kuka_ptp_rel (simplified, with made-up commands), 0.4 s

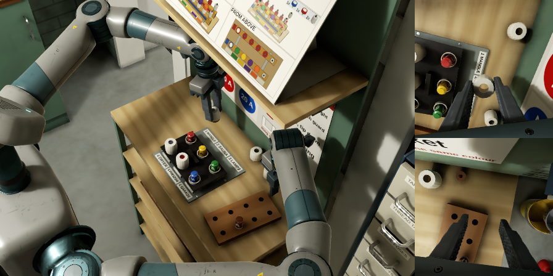R joints 101 44 -97 103 -87 86 -119, 627 -244 92, 9 0 -100, -5 -100 0, 56. L joints 102 28 -93 93 -82 86 -5, 652 105 126, 7 -7 -100, 94 35 4, 37. Torso joints 640. Base. Camera 54 -696 1202, 37 52 -77, 81 -59 -1

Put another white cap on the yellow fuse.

L: PTP_REL {A1 1.83, A2 -0.31, A3 -2.33, A4 2.34, A5 3.72, A6 -2.48, A7 45.17}
L: GRIP(27.3)
